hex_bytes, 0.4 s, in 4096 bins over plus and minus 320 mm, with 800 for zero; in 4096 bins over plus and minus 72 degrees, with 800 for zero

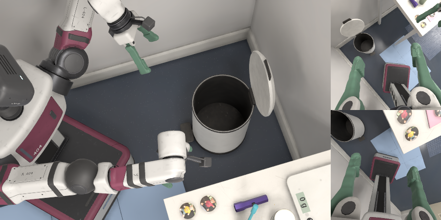R -43 1416 333, 3 100 0, -48 1 -87, 100. L -113 1272 608, 46 83 -30, -16 -26 -95, 100. Camera 2313, -5 94 33, 100 5 0

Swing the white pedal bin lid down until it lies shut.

800800800800800800000ACE6BFB5777F8EE352000
